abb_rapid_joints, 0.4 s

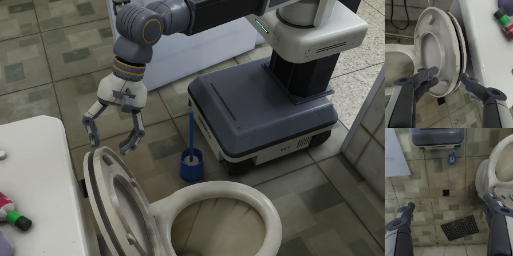R joints -25 105 200 0 -105 -65, 592 86 793, 0 0 -100, 0 100 0, 126, tips 0 -75 146, 12 74 147, -12 74 147. L joints 23 102 221 -5 -71 143, 734 489 798, 44 28 -85, 89 -29 36, 40, tips 0 29 145, 12 -28 147, -12 -28 147. Torso joints 366. Camera 758 972 1377, -25 -60 -76, -92 39 0
T_ROB_R: MoveAbsJ [-25.3,105.2,200.3,0.0,-105.2,-64.7], vmax, fine, tool0;
T_ROB_R: g_MoveTo 126.1;
T_ROB_R: Set_thumb [0.0,-74.9,145.6];
T_ROB_R: Set_index [11.5,73.6,146.7];
T_ROB_R: Set_middle [-11.5,73.6,146.7];
T_ROB_L: MoveAbsJ [23.4,101.8,221.3,-5.2,-70.8,143.5], vmax, fine, tool0;
T_ROB_L: g_MoveTo 39.6;
T_ROB_L: Set_thumb [0.0,29.0,145.3];
T_ROB_L: Set_index [11.5,-27.7,146.8];
T_ROB_L: Set_middle [-11.5,-27.6,146.7];
Set_torso [365.9];

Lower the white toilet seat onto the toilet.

T_ROB_L: MoveAbsJ [23.4,100.4,240.2,-5.4,-69.1,143.6], vmax, fine, tool0;
T_ROB_L: Set_thumb [0.0,29.2,146.0];
T_ROB_L: Set_index [11.5,-27.4,146.7];
T_ROB_L: Set_middle [-11.5,-27.5,146.3];
